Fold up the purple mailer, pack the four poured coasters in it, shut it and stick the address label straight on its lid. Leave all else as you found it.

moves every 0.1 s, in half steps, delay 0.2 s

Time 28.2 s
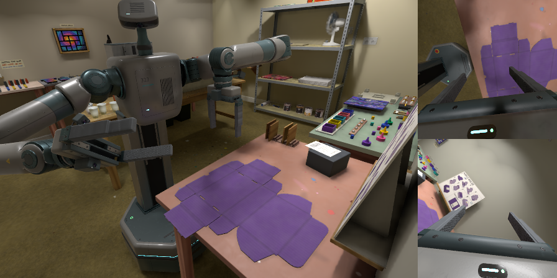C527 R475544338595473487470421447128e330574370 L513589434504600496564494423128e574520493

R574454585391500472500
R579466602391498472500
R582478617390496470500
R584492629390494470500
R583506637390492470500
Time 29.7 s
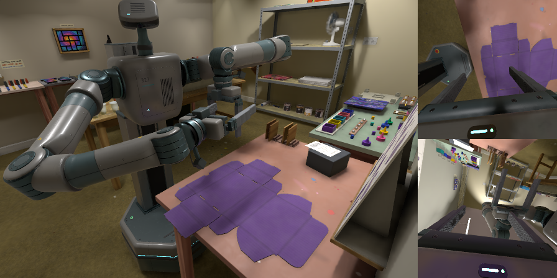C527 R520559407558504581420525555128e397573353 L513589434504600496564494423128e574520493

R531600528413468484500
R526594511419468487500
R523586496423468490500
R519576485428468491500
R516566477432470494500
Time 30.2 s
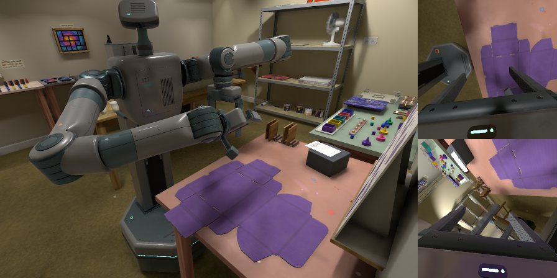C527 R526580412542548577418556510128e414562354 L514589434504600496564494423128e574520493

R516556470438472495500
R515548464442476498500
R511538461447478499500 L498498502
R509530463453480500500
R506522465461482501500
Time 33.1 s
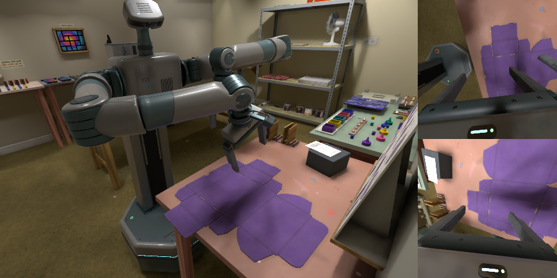C527 R532596398524590537427542446128e432544359 L514589434504600496564494423128e574520493

hold
hold
hold
hold
hold
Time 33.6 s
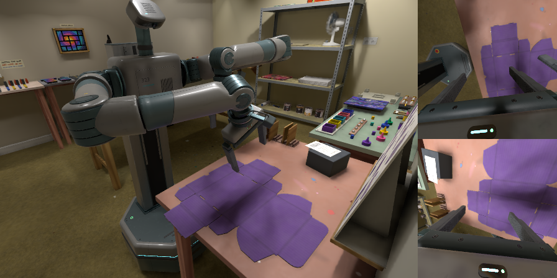C527 R532596398524590537427542446128e432544359 L514589434504600496564494423128e574520493

hold
R498518501500500500460 L498516501500500500460
R498542501500500500460 L498538501500500500460
R497580502502500499460 L498572501500500500460
R497608502502500499460 L497598499500498500463
R497626502502500499460 L496618500e509576485
R497628502500500500460 L496626500e508580486
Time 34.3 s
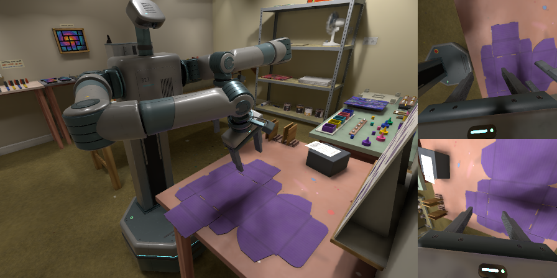C527 R532604398524590537427542446072e431550358 L514597434504600496564495424068e575526491

R498614501500502500460 L497626502
R497594502500502500482 L497620502
R498568501 L497600502
R497550502 L497578499
R497540502 L498554501
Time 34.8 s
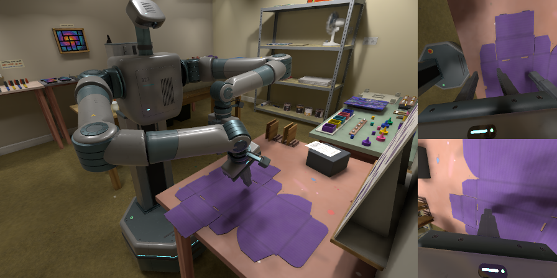C527 R531628398524589538427542447000e431563360 L513623434504600496565495424055e576543488

R497540502 L498536501
R497538502 L500522500
hold
hold
hold
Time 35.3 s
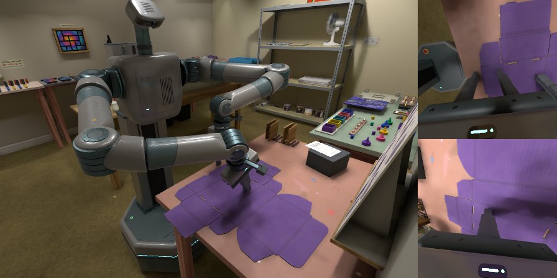C527 R531631398526589537428544447000e430565360 L512632434504600496565495424055e576549488

L513502490
L522500482499502498500
L523500481
hold
L508492495495500496500
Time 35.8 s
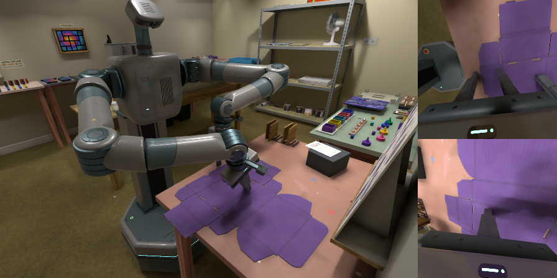C527 R531631398526589537428544447000e430565360 L514632433503600496564495424056e576549488

L508482495490500492500e503478501
L511464491483500487500
L511452488481500484500
L517444482481500484500
L524442474482500486500
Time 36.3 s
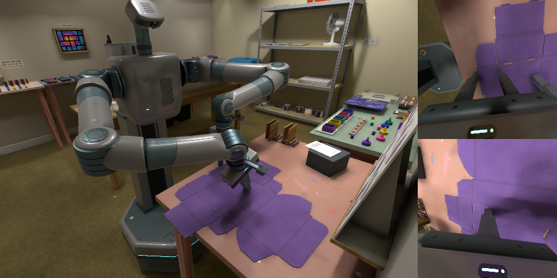C527 R531631398526589538428544447000e430566360 L515630432507599492564489424057e576545488

L532446464485500488500
L540454454486500490500
L542470450488500489500
L540482454488500489500
L541496453485500488500
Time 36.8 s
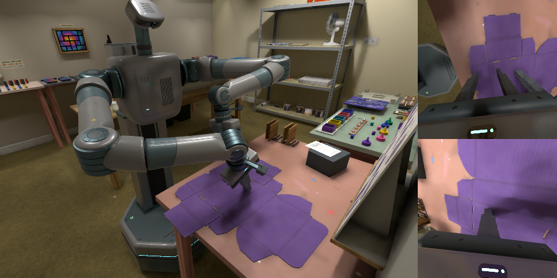C527 R531631398526589538427544447000e430565360 L521619425516597481562475426055e576539489

L541508453485500488500e498506497
Re509510506 L538520455485500488500e498514497
L534526460485500488500e499520494
L526530470487500491500e496524493
L518532479491500494500
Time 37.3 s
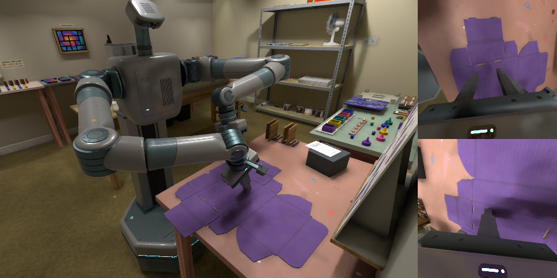C527 R531631398526589538427544447000e431565360 L528620417523593472560464428055e576540488

L511532488
L508528490496500498500
L506520494
hold
hold
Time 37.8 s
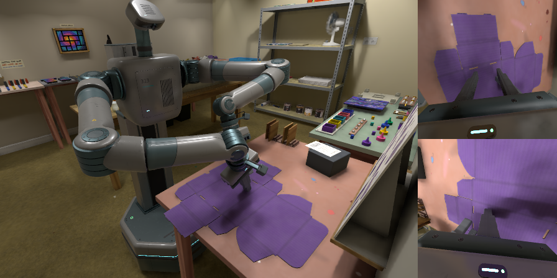C527 R531631398526589538427544447000e431565360 L531626413527591468558458430055e576545488

hold
hold
hold
L501502497
L502502496
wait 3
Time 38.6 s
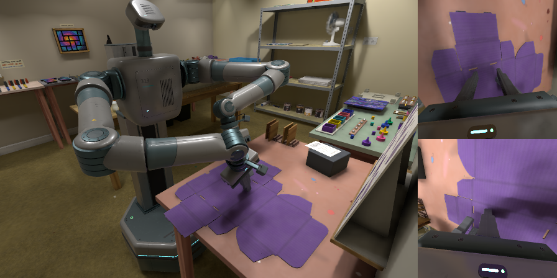C527 R531631398526589538427544447000e431565360 L531627412527591467558457431055e576545487

L490490514505500504500
L478478528510500508500
L461464548516500514500
L452458558519500516500
L446466564519500516500
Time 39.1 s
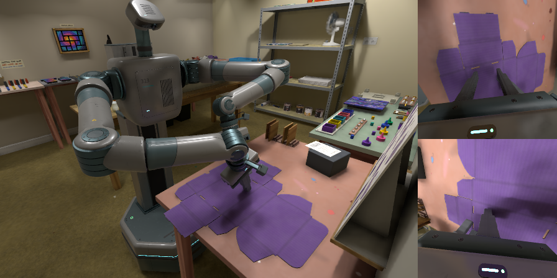C527 R531631398526589538427544447000e431565360 L528624416524593471560463429055e576543488

L446480564518500514500e496480498
L448502563515500512500e499494498
L451518561514500510500
L459532551514500510500
L469538538514500510500
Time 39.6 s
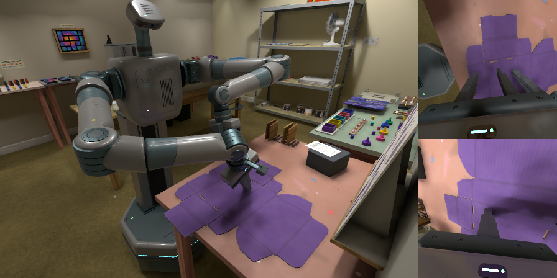C527 R531631398526589538428544447000e431565360 L517621429515597482563477425055e576540489

L484544519516500514500
L495550508519500516500
L500548500517500515500
L502540499
L502526499
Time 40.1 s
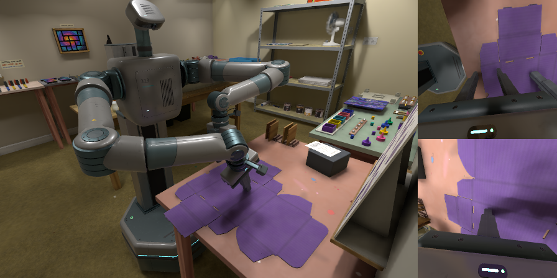C527 R531631398526589538427544447000e431565360 L513631434504600495564493423055e576547488

hold
hold
hold
L511504488
L521502477500502500500
L523502476
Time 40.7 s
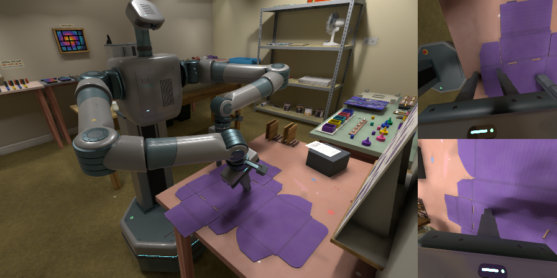C527 R531631398526589538428544447000e431565360 L513632434503600495564494423055e576549489

hold
L509494492495500496500
L511484491490500492500
L511468488484500486500e499470498
L514454484481500484500e500458500
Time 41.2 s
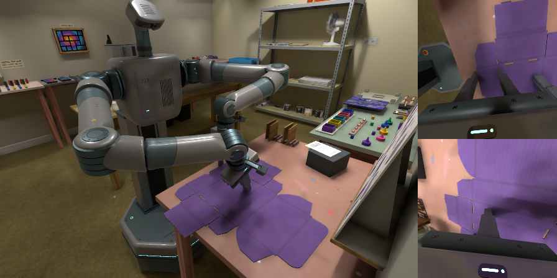C527 R532631398526589537428544447000e431565360 L515632432504600495563494423057e576548489

L518446479479500482500
L524444474482500486500
L530450465485500488500
L536456459486500490500
L540470451486500490500
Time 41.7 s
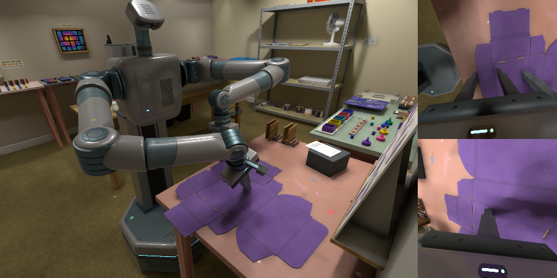C527 R532631398526589537428544447000e431565360 L517623430512598485562480424056e576540489

L544484446486500490500
L544500446485500488500
L544510446484500486500
L540520451484500486500
L538528455483500487500
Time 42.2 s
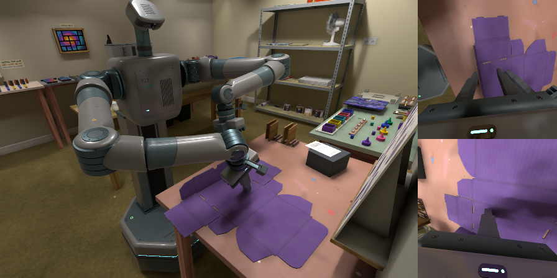C527 R532631398526589538427544447000e431565360 L525618420519595477561470426056e576539489

L528534466486500490500
L520534476490500492500e499522494
L514534484494500494500e500522496
L512536485495500496500e500520496
L511536488
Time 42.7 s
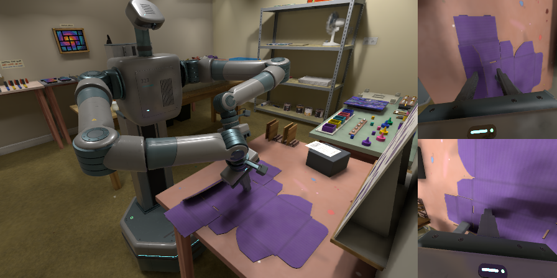C527 R532631398526589537428544447000e431565360 L530622414525592469558460429055e576542488

hold
hold
hold
hold
hold
